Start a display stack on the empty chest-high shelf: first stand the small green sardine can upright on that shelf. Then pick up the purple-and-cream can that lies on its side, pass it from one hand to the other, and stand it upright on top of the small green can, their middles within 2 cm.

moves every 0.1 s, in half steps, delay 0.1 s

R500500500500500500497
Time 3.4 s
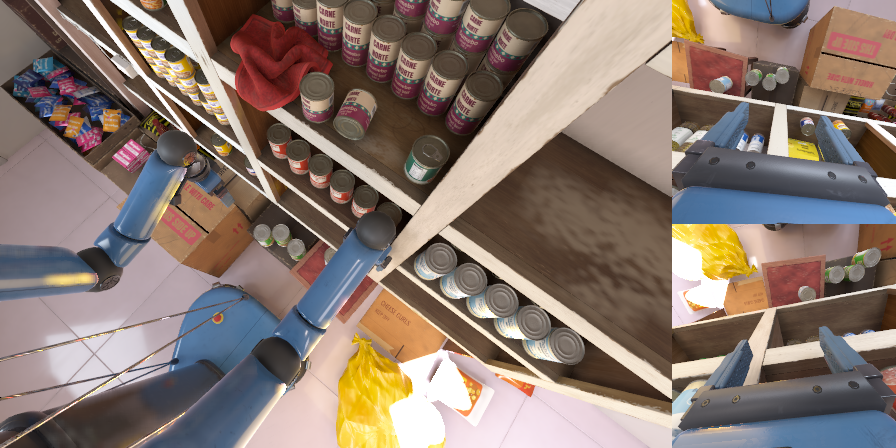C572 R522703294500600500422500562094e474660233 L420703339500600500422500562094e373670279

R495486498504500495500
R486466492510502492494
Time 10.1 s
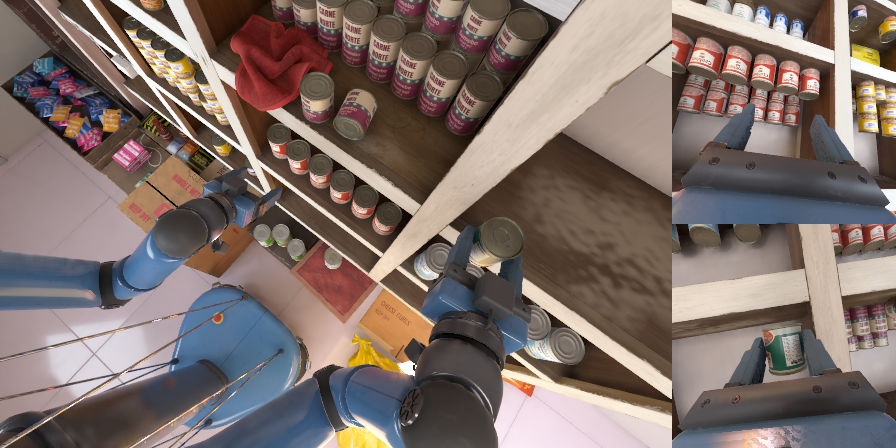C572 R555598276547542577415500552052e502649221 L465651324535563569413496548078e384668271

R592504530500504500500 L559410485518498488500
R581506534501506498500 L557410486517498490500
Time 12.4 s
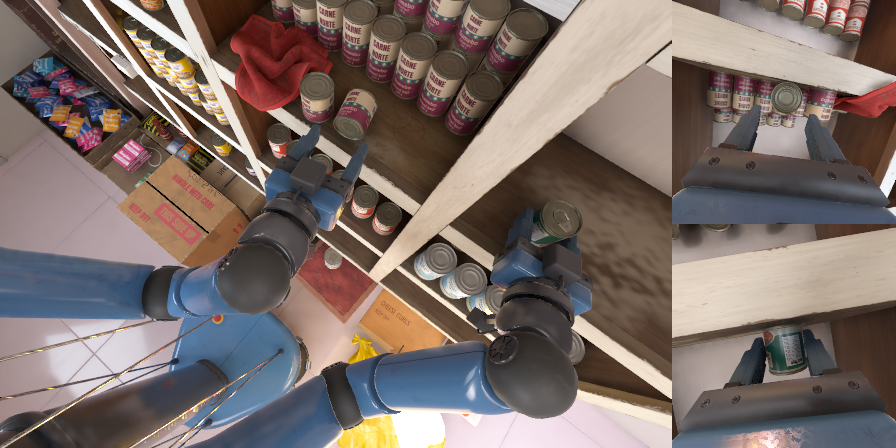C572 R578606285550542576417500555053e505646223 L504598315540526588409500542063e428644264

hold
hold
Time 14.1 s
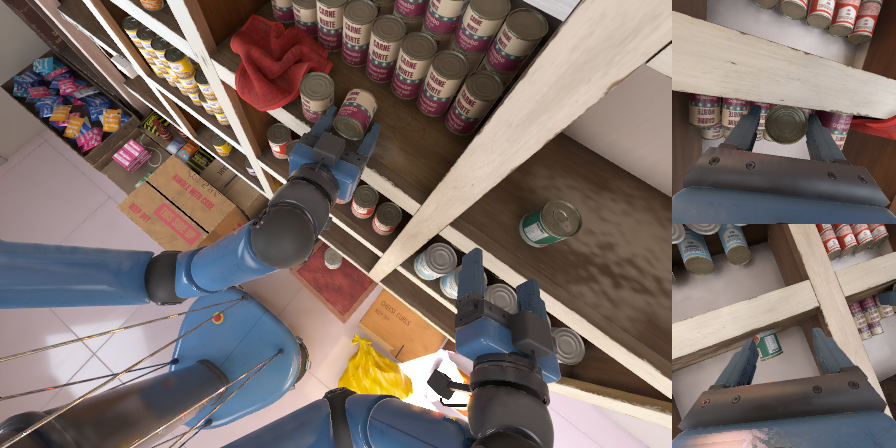C572 R556603269529545585412477542076e505649212 L510605328540526588409500542063e427644271

R455506502507482527500
R458504501506484525500
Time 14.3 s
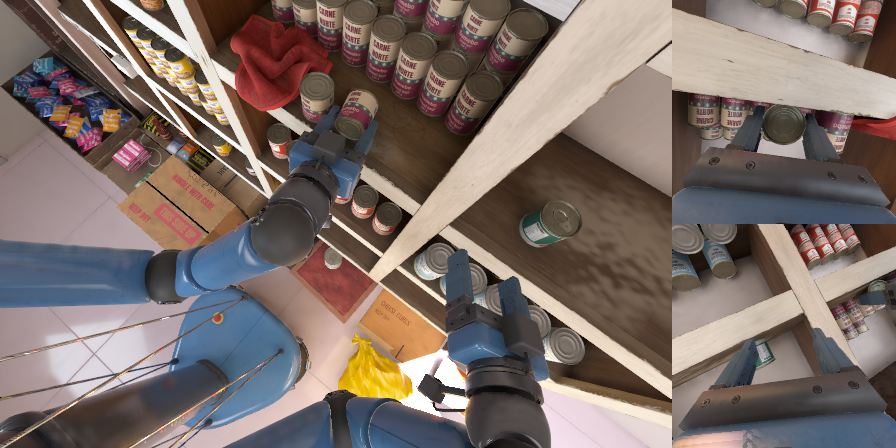C572 R551604269518545588413467535078e505649211 L510605329541526588409500542053e427644272

R467504501504486520500
R478502501504490515500
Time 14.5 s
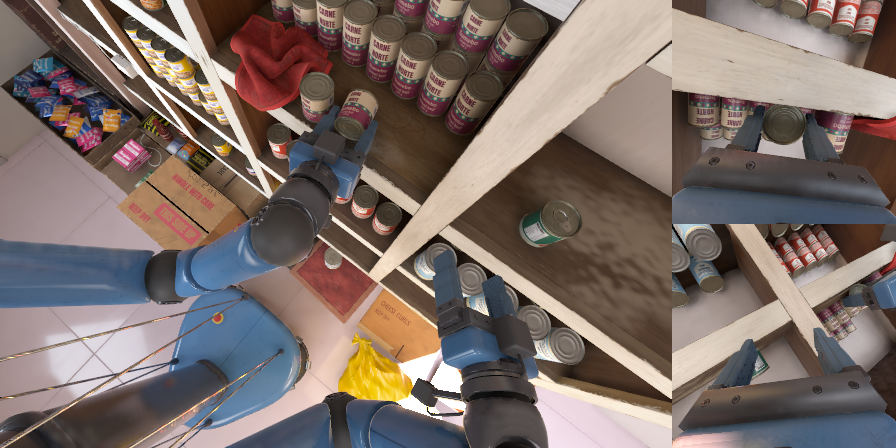C572 R546604269509544589414458529079e505649210 L510605328541526588409500542053e427644272

R487500501
hold
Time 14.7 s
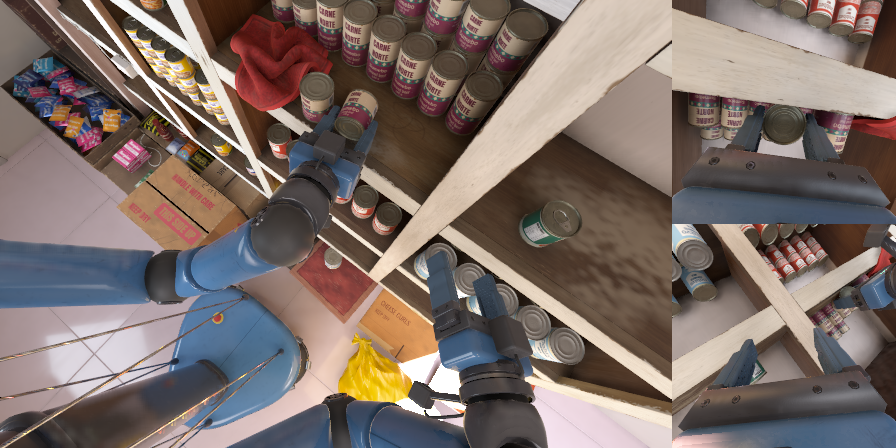C572 R544604269504543590415454526079e505650209 L510605328541526588409500542053e427644272

hold
hold
R489500504500496504500 L492492479502506496500
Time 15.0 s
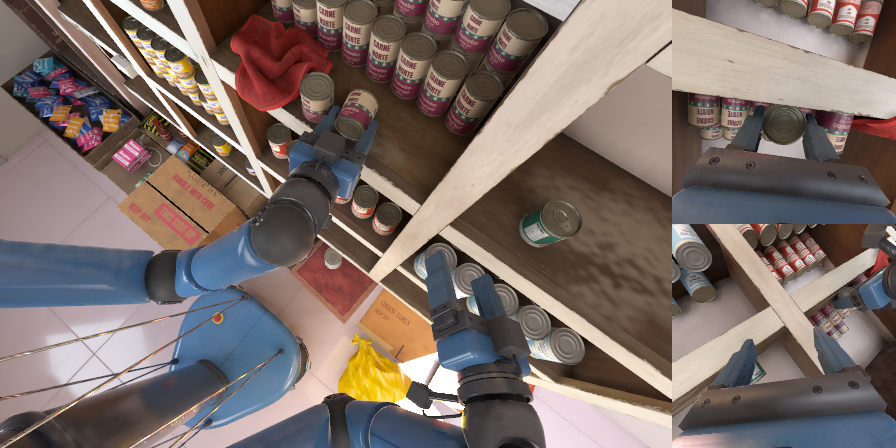C572 R544604269504543590415454526079e504650209 L510605328541526588409500542053e427644272

R478502505502494510500 L483482455505514494500
R466502507504492515500 L475472434509522491500
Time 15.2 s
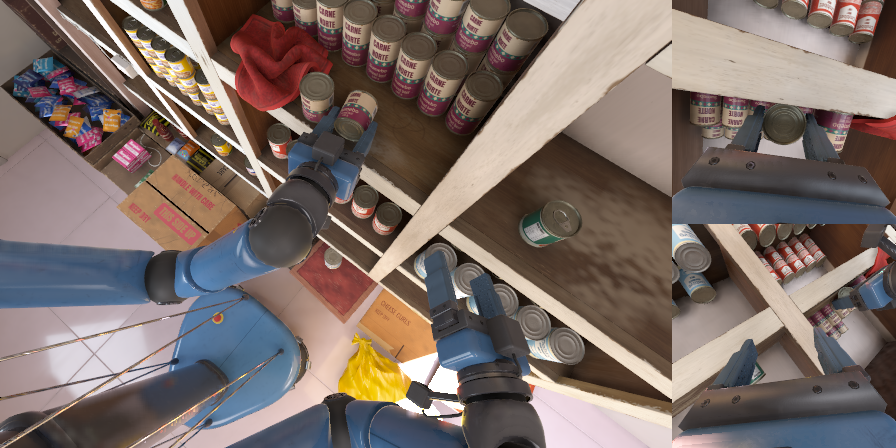C572 R543605270503543590416452525079e504650210 L510604327543525587410501544053e426645271

R454500510505488518500 L470470421510526487500
R447500511506486520500 L473480424512530483500
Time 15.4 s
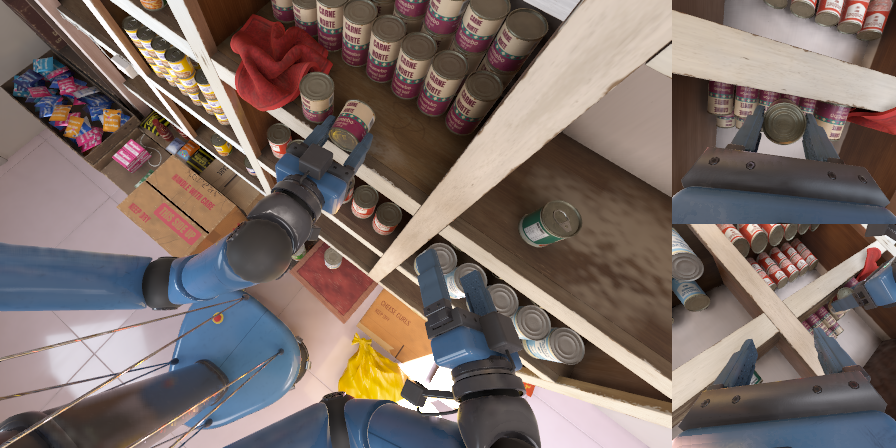C572 R540605271498541591418447522079e503651210 L507602320551521584414502551053e423648268

R446502513505486522500 L478492436512530483500
R448504514505486522500 L482504446511530485500
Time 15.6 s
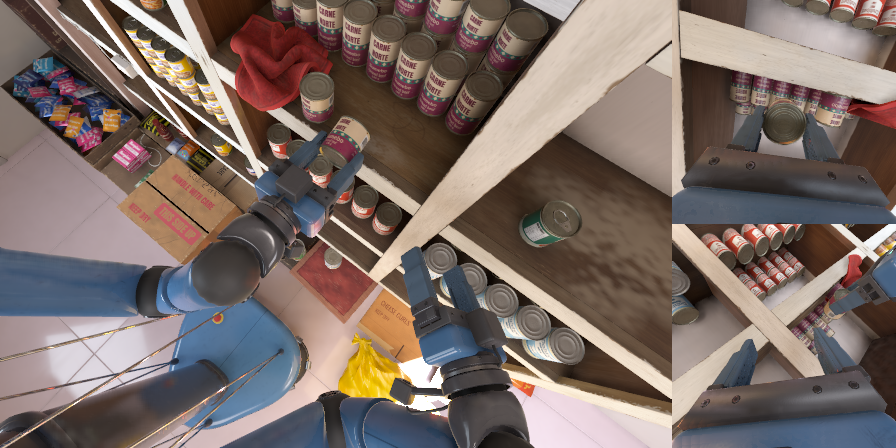C572 R534605272490539592421441516079e502652210 L504599311561514578421505561053e417653265

R450504515505484522500 L486510454511532485500
R448502514507484523500 L488516459512532483500
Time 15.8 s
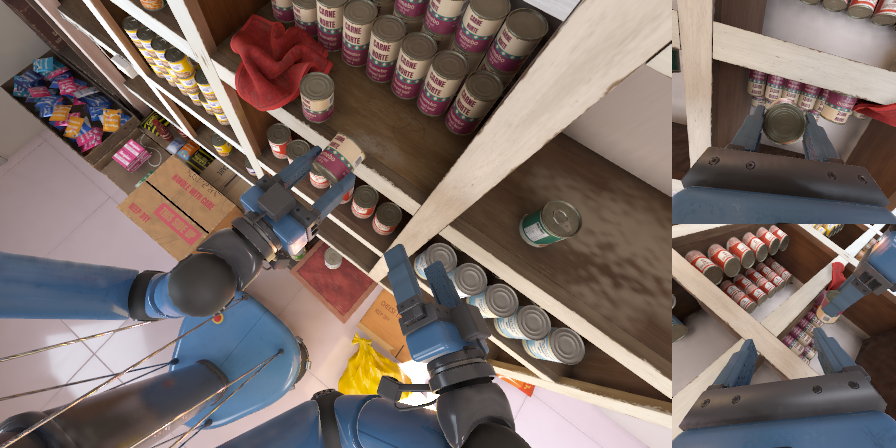C572 R528605273482536592426434511079e499653211 L502600304570507571429507570053e410658264

R447500511507486523500 L489520462512530483500
R447502511505486522500 L488524464512530483500
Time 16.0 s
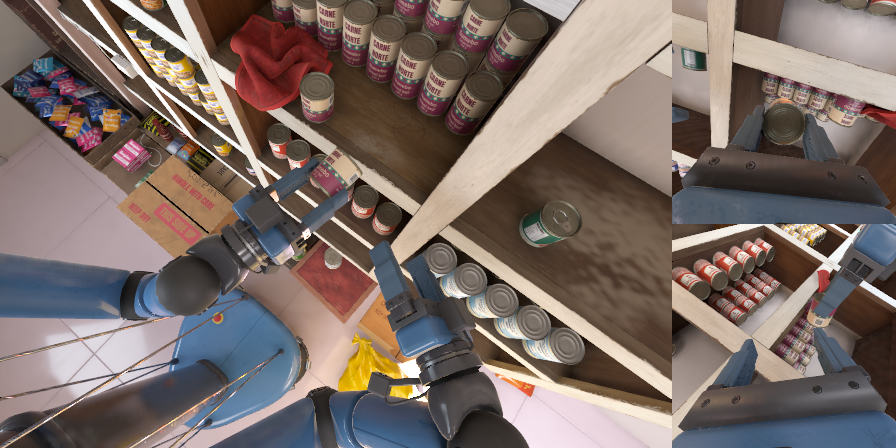C572 R522606275473531591432427505079e497655211 L501601300579500562439507579053e402662265

R449502512505486522500 L490524465514532484500
R451500511505486522500 L491526465513532486500
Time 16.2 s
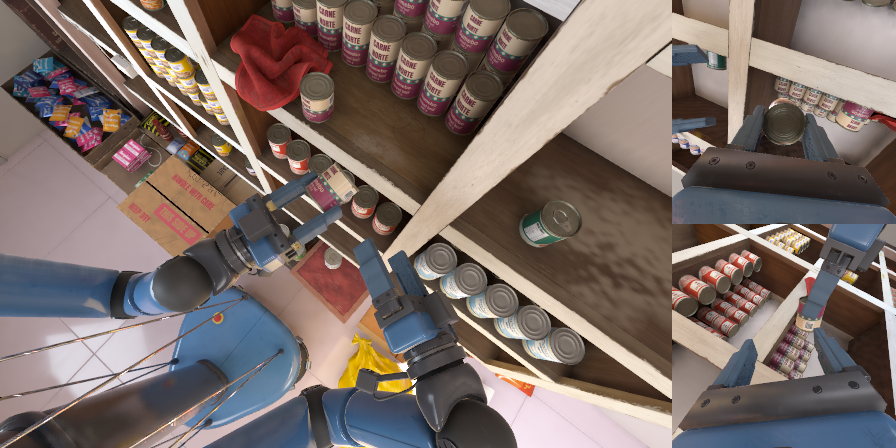C572 R516606276466527590438421500079e494657212 L499604295585492552449507586053e393666265

R457500509504488520500 L491524467511530485500
R466502507504490515500 L490520474508524488500
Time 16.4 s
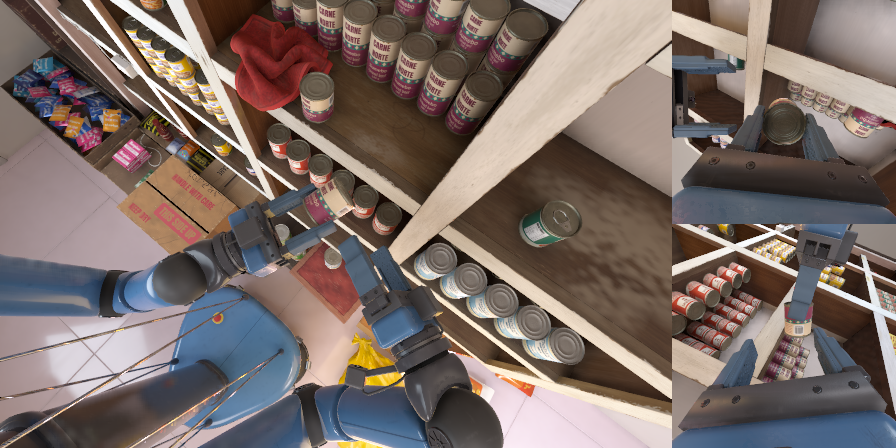C572 R511606278459522589445416495079e491659212 L498607292590485540460505592053e385668266

R474500504504492511500 L493514481506516492500
R487500501 L497506488504508495500
